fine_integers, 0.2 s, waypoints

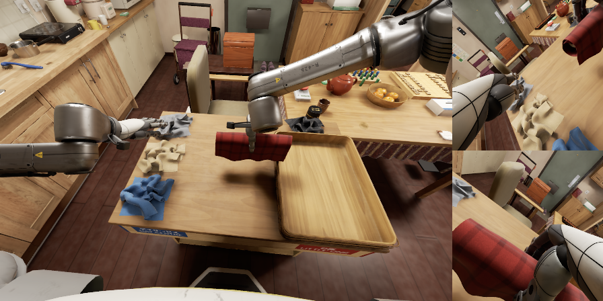R 599 -52 138, 0 0 -100, 100 -3 0, 51, tips 11 5 134, 25 72 136, 7 71 136, -11 73 132. L 500 290 172, 1 0 -100, -97 26 -1, 39, tips 30 -105 101, 29 -155 105, 5 -166 110, -19 -156 105. Base. Camera 132 7 640, 63 4 -78, 7 -100 0
59890,-5219,13816,-22517,-21899,-38,5073,1109,458,13356,2515,7177,13607,651,7125,13626,-1131,7346,13242,49982,29041,17228,-19091,24901,-90,3940,3047,-10477,10100,2893,-15516,10490,469,-16559,10984,-1867,-15632,10497,0,0,0

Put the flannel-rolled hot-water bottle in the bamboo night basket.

58623,-8290,14289,-22506,-21875,51,3587,1385,3916,12958,2292,5236,12982,662,6007,13209,-1131,6592,13036,49974,29052,17233,-19089,24894,-86,3982,3005,-10423,10076,2898,-15533,10499,465,-16559,10983,-1862,-15632,10495,0,17,0
